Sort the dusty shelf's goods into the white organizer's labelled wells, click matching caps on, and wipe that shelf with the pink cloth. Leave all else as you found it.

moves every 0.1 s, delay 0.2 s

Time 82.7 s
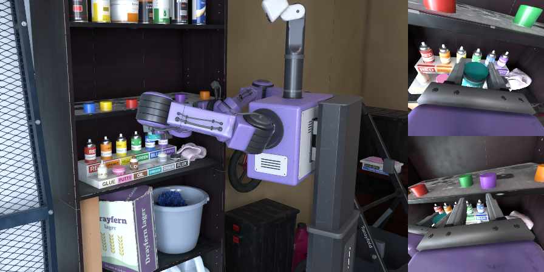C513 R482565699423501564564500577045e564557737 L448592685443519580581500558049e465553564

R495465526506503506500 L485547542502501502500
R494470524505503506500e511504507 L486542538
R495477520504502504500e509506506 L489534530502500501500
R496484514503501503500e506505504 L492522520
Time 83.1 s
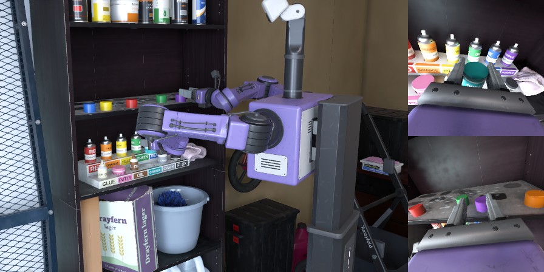C513 R480552708426492567567500574045e569555740 L443609700444516581582500557049e463564580

R498490507e504499501 L495513511
R499495503e503498501 L497505505
Re501499500 L499501502
hold
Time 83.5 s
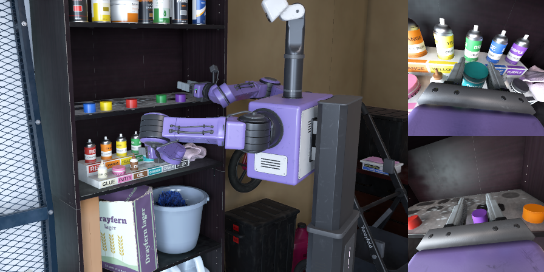C513 R479548712427488568568500573045e570556741 L441615705443515581582500557049e464569586

hold
R497506503500501500517 L500505501
R494513506 L500510501
R489523510 L500514501
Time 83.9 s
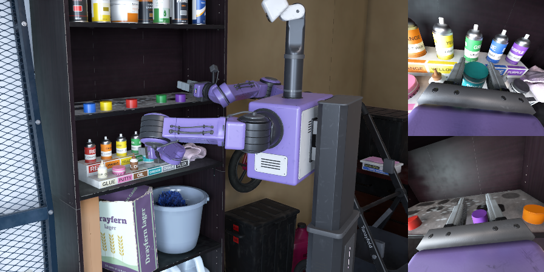C513 R479548712427488568568500573047e570556741 L441615706443515581582500557049e464570586

R487528512 L499513500
R488526511 L499512500
R491520508 L500512500
R495511504 L501513500
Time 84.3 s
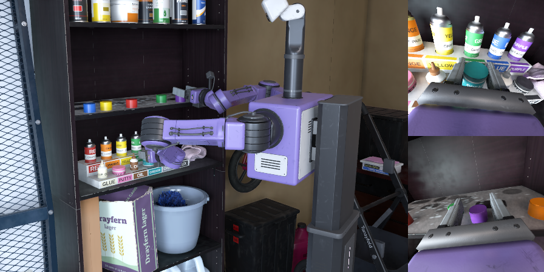C513 R475556715428488568569500572062e570560741 L440620706443515581582500557049e464572587

R497507502 L501512500
R499503501 L500511500
L500509500
hold
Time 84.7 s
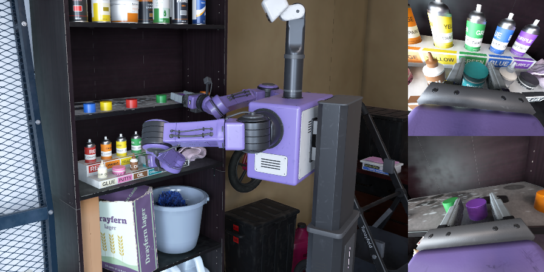C513 R473560717428488568569500573062e569563741 L440625706443515581582500557049e465575589

hold
L500501499
R500500500
hold
R500500500500500500460 L500501499500500500514
R500500500500500500460
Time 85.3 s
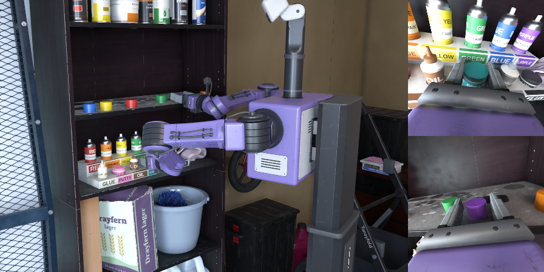C513 R473560717428488568569500573062e569563741 L440626706443514581582500557049e465576589

R500500500500500500460 L500500500
R500500500500500500490
R500499499500500501490
R502496498500500501490 L501497499
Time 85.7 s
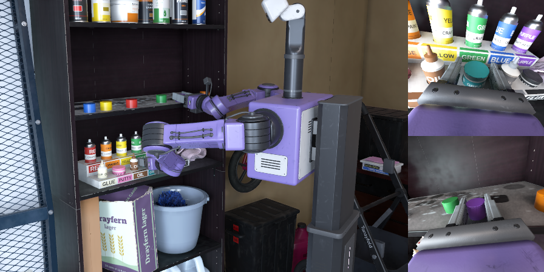C513 R473561717428488568569500573038e570563741 L440626706443514581582500557063e465577589

R505492495501499501500 L502493497
R512490487 L505482491501500501500
R520491478502498501500e501493500 L508471486502499502500
R527494470502497502500 L510460478503498503500
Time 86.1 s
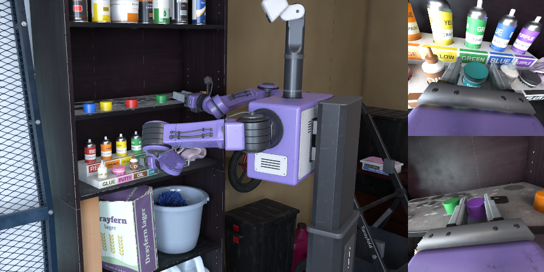C513 R475558716427487568568500573038e570562742 L441624705443514581582500557063e464575587

R531498466502497503500 L509456472504498502500
R528509470502497503500 L508455469504498502500
R521522477501497502500 L506456467504498502500
R511537488 L506454465503497503500
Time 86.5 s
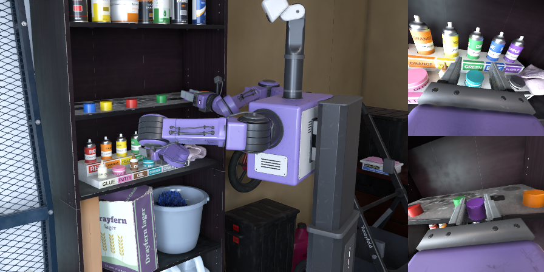C513 R485558705425483564565500576038e569558741 L444609696441509580581500559063e463568578

R503546499501498501500 L506452463503497503500
R494548510501501501500 L507450462504496503500
R486544519502503501500 L506450462504496503500
R477535529502505502500 L505449463504497503500
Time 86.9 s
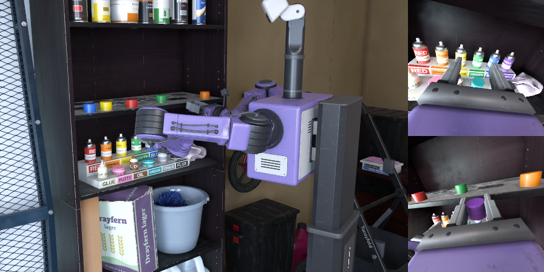C513 R487572703424481562564500577038e567561740 L447593683438504579579500562063e464560564

R469528537502506502500e499522502 L502447464504497503500
R465522543502506503500 L496443471504498503500
R464521545502507502500 L489440480503498503500
R465519545502506502500 L484440488503499503500
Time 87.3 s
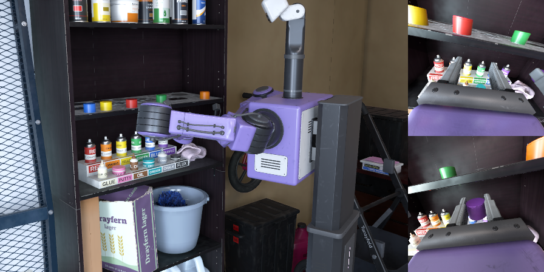C513 R479582713429478567568500573038e566567740 L448577672436499577577500564063e467556552

R466518542502506502500 L482444492
R472514534502505502500 L484454494503500502500
R480510524 L488466496
R488506514501502500500 L493480497
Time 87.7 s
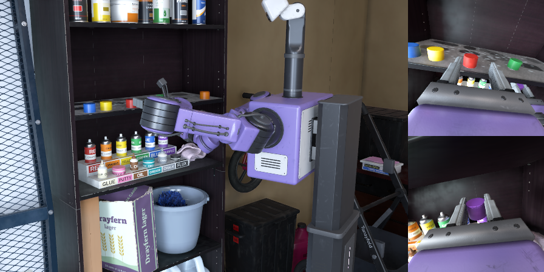C513 R467589728435474571574500567038e563572738 L443557667435495576576500565063e471551543

R494503508500501500500 L497488499
L499495500
hold
R500500500
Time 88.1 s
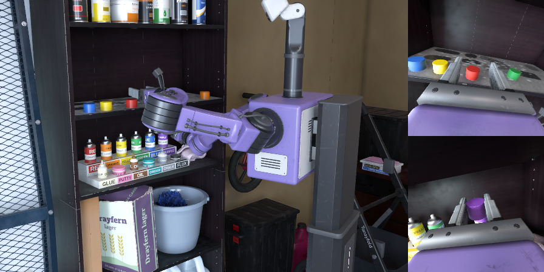C513 R462591733437472573576500565038e561574737 L440549666435493576576500565063e473549541

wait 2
R495500506 L495506506
R490500512 L489513513
R486500516 L482521521
R486501516 L479524525
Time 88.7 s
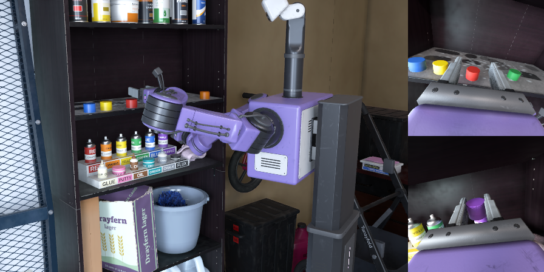C513 R462591734437472573576500565038e561574736 L439550667435493576576500565063e472549543

R487500515 L480523523
R489500514499500499500 L484519519500500501500
R491503512497500498500 L490512512
R492508510495500496500 L494507507
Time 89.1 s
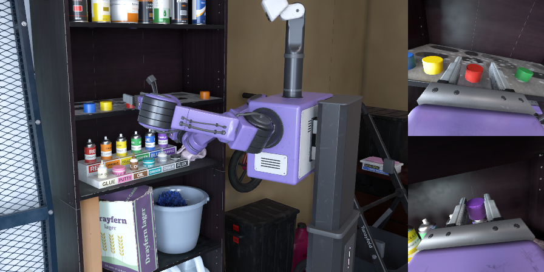C513 R456591740437472573576500565038e560575736 L432558676435493576576500565063e468551552

R493512508492500493500
R495513505491500492500
R497511503493500493500
R499510501496500496500
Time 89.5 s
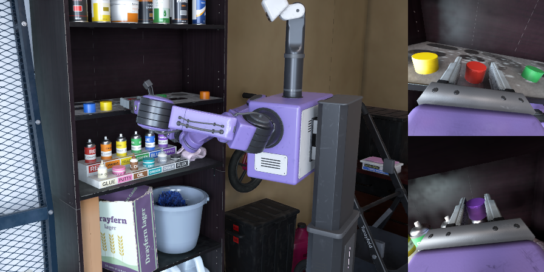C513 R453594743436481574576500565040e560575736 L430561678435493576576500565063e467551554

R500511501497500498500
R500513500497500498500
R500515500497500498500e501507500
R501519499497500497500e502511500
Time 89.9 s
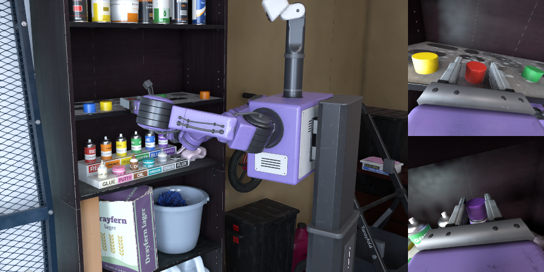C513 R453597744435488575576500565041e560576736 L430561678435493576576500565063e467551554

R501523499496500496500e502511500 L499501501
R501527500e500508499
R500527500495500495500
hold
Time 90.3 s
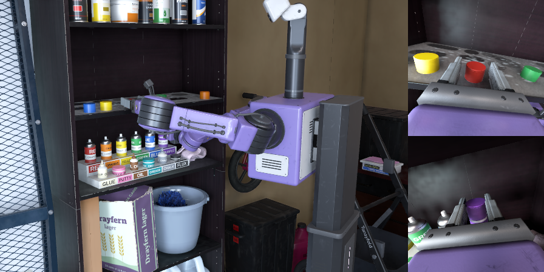C513 R453598744435488575576501565041e560578736 L431560677435492576576500565063e467551554

hold
hold
hold
hold
L495503505
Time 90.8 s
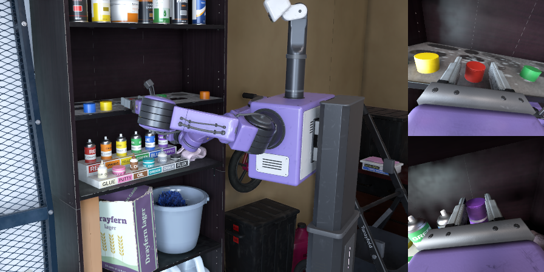C513 R453598744435487575576499565041e560577736 L431560677435492576576500565063e467552554

L494504506
L492505507
L492505507
hold
hold
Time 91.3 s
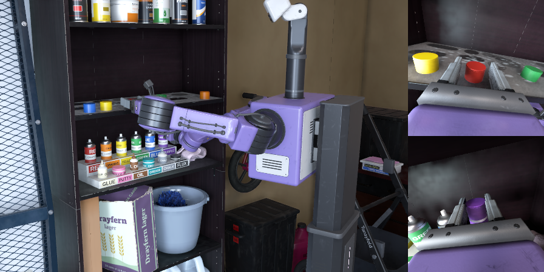C513 R453598744435487575576499565041e560577736 L430560678435492576576500565063e467552554

hold
R501519500496500497500
R501512500497500498500
R501504500498500499500
R501498500499500500500
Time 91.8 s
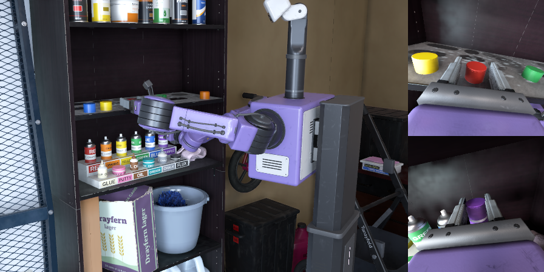C513 R453598744435487575576499565041e560577736 L429561678435492576576500565063e467552555

R501496499
R501495499
hold
hold
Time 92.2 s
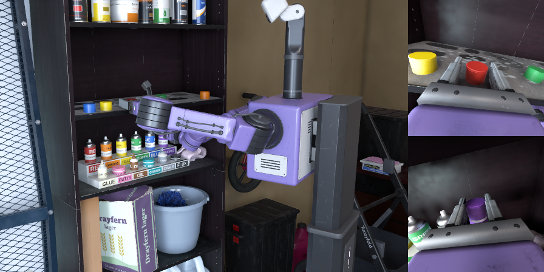C513 R453597744435488575576500565041e561576736 L428561679435493576576500565063e467552555

hold
hold
hold
hold
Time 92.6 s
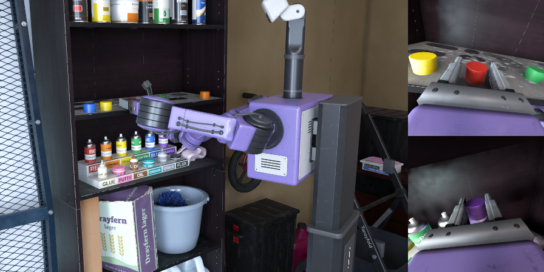C513 R453597744435488575576500565041e561576736 L429561679435493576576500565063e467552555

L501499499
L502499498
L504498497
L504499497
L503499497
